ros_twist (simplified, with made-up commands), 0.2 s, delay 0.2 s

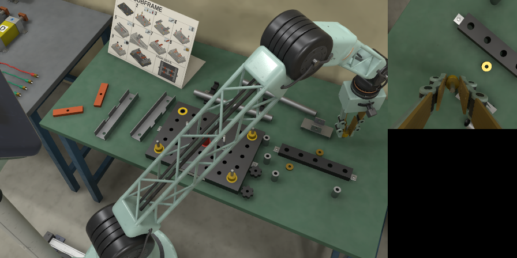R 601 -684 84, 1 -1 -100, -19 98 -1, 29. Base. Camera -335 -282 1368, 57 10 -82, 12 -99 -4

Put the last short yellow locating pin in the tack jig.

twist: {linear: {x: 0.029, y: 0.228, z: 0.061}, angular: {x: 0.00, y: 0.00, z: 0.00}}
gripper: {position: 0.019}
cmd_vel: {linear: {x: 0.000, y: 0.000}, angular: {z: 0.00}}
